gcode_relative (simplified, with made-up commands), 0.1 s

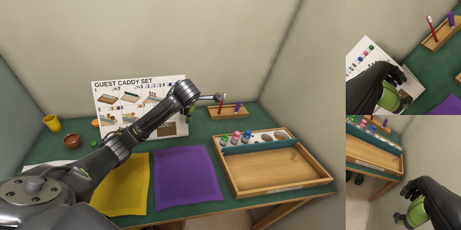R 386 -382 195, -1 -2 -100, 97 24 -1, 42, tips 15 18 124, 21 75 125, 4 75 125, -12 76 122, -28 78 109. L 552 230 155, 1 0 -100, -90 -44 -1, 36, tips 15 -21 124, 21 -72 125, 4 -72 125, -12 -73 122, -28 -74 109. Base. Head 30 42. Camera 95 40 609, 64 37 -67, 50 -87 0

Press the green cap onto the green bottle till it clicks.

T1 G91 G1 X0.0 Y0.0 Z0.0 A0.0 B0.0 C0.0 S42.3
T2 G91 G1 X-13.5 Y17.7 Z-0.2 A-0.1 B-0.2 C0.9 S35.6
